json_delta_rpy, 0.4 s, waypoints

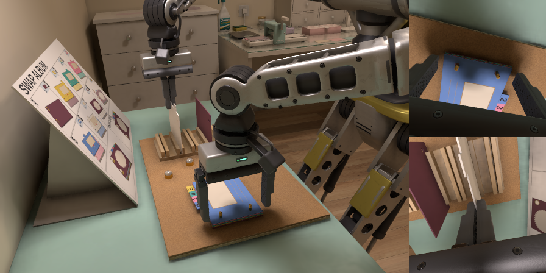R 539 -61 123, 0 0 -100, 100 1 0, 1. L 493 258 41, 0 -1 -100, 100 2 0, 102. Base. Camera 651 676 404, -23 -86 -45, -96 28 -5

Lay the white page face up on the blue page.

{"right": {"position": {"x": -4.6, "y": 12.2, "z": 102.7}, "rotation": {"roll": 2.0, "pitch": 2.3, "yaw": -3.1}, "grip": 0.00}, "left": {"position": {"x": -5.8, "y": -18.9, "z": 65.6}, "rotation": {"roll": -5.5, "pitch": -14.7, "yaw": -10.2}}, "base": {"forward": -0.1, "left": 0.0, "turn_left": 0.0}}
